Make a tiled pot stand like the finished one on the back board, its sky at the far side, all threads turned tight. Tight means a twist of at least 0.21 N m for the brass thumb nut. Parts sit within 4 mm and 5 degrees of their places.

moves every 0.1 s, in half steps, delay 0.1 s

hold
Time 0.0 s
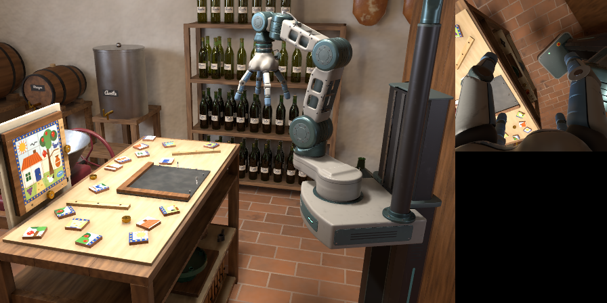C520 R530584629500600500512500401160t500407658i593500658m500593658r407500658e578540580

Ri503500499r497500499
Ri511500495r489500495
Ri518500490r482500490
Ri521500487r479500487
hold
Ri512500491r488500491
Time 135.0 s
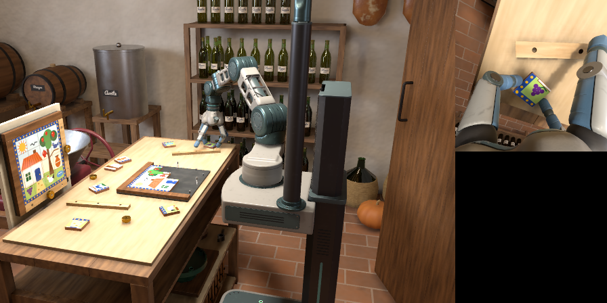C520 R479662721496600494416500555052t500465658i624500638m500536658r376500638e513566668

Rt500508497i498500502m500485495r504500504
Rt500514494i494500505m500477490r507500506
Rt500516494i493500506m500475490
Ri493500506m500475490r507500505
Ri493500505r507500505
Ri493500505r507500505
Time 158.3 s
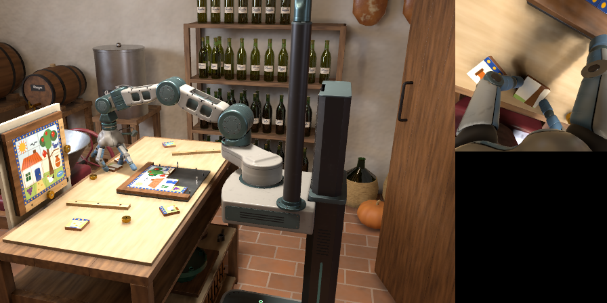C520 R379663652500600500443500418050t500467657i625500637m500536657r375500637e446580632

R503458500500504500500
R518440494500522500500
R538442487500546500500
R559462480500570500500
R572486475498588499500
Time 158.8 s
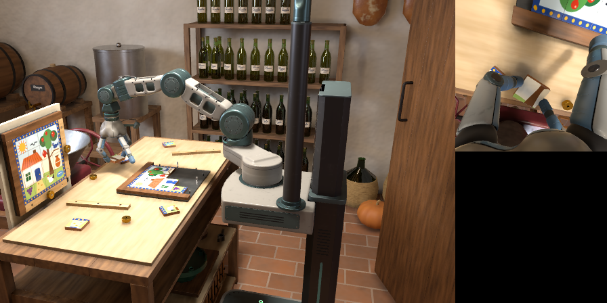C520 R384651650499600501425500434050t500467657i625500637m500536657r374500637e451572631

R582498473498598499500e571454497
R586500471498604499500e575454495
R587498469497606500500
R586500468497606500500
R587500469498606499500
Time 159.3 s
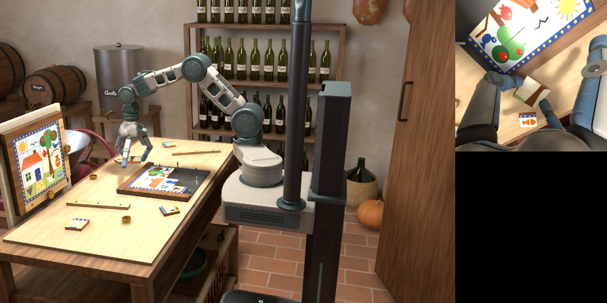C520 R406651643499600501402499521050t500467657i625500637m500536657r374500637e469558629

R587498469498606499500
R587498469498604499500
R586500471498604499500
R586500471498606499500e569476490
R585500470498604499500
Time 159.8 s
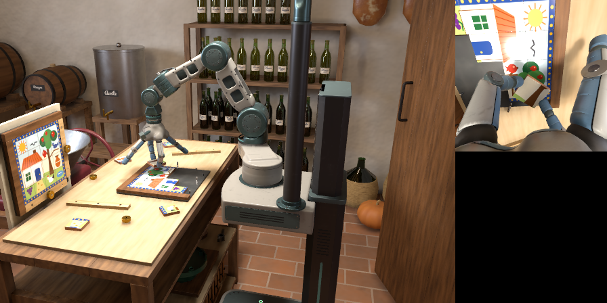C520 R429651635499600501463499593050t500467657i625500637m500536657r374500637e488547626

R579502473498596499500
R567506476498584499500
R552508482498564499500
R537506488498544499500
R518502494498522499500
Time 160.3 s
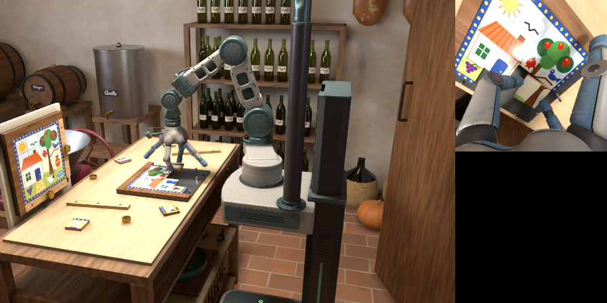C520 R447652628500600500537500593050t500467657i625500637m500536657r374500637e503542623

R504500498
hold
R500500500
R500502500
R500520500
R500538500
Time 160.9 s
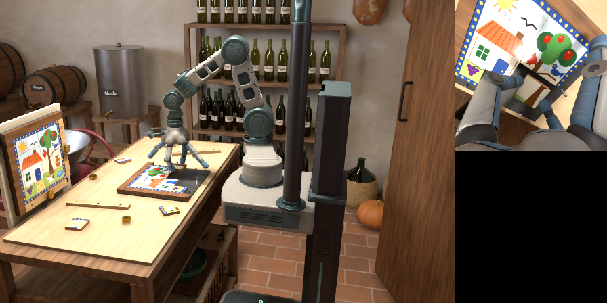C520 R448652628500600500542500591050t500467657i625500637m500536657r374500637e504542623

R500538500
R500528500
R500516500
hold
R494502501
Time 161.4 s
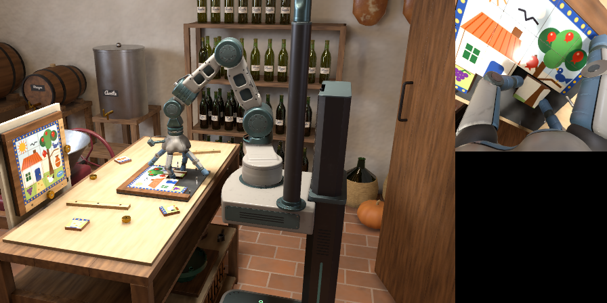C520 R448660628501600500542500591050t500467657i625500637m500536657r374500637e499544623

R490500503
hold
hold
hold
Rt500507498i501500499m500489496r499500499
